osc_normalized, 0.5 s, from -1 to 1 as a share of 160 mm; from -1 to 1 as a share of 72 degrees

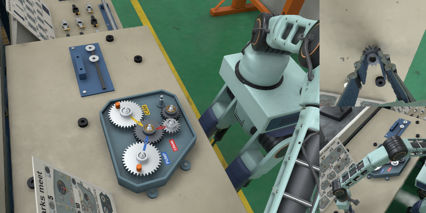R 377 497 60, 0 0 -100, -45 90 0, 27. Base. Camera 605 551 828, -27 -60 -75, -94 34 7

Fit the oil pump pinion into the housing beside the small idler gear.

[0.000, 0.001, 0.257, 0.000, 0.000, 0.000, 0.80, 0.000, 0.000, 0.000]
